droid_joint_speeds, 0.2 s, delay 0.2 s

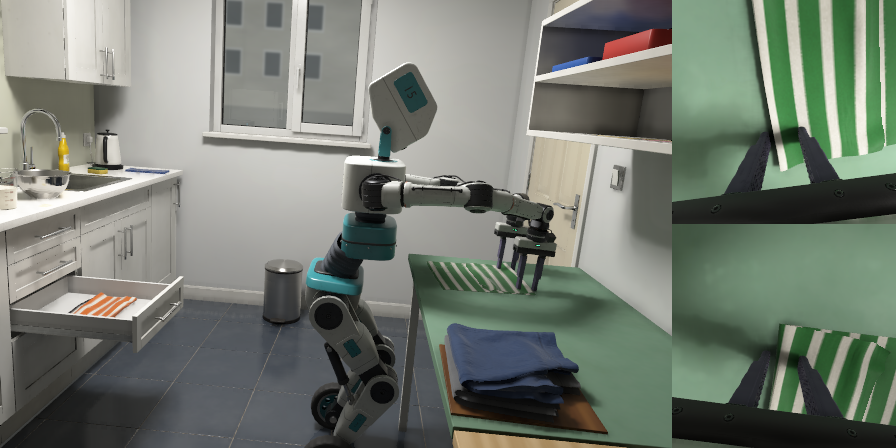R joints 95 11 -111 50 -71 81 -57, 591 -125 814, -6 0 -100, -100 -4 6, 43. L joints 84 14 -86 54 86 -91 -48, 582 118 814, -6 0 -100, -100 -4 6, 43. Torso joints 286. Base. Camera 2 -1923 1353, -4 98 -20, 100 6 7

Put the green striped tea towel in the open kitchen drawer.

[0.00, 0.02, 0.01, 0.03, 0.02, 0.02, 0.00, 0.75, 0.00, -0.02, 0.00, -0.03, 0.01, -0.03, -0.01, 0.75, 0.000, 0.000, 0.000, 0.00]
